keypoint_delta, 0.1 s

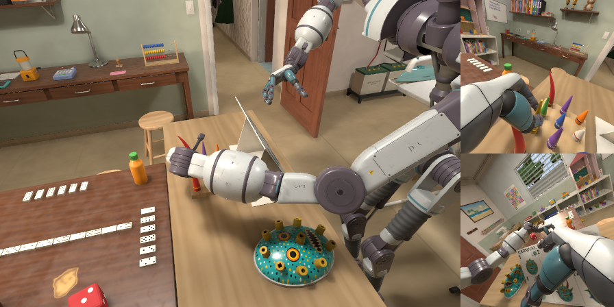R 207 465 997, 18 42 -89, -98 -1 -20, 119, tips 21 -14 152, 30 130 154, 6 130 154. L -184 664 843, 32 76 57, 87 -1 -48, 0, tips 21 -43 153, 24 -72 155, 8 -53 89. Base. Camera 1541, -2 60 80, 100 4 0

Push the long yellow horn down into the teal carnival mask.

R500500500t500500500i500500500m500500500 L500477499503501498495501503t502487496i502513495m500500496 B500500500
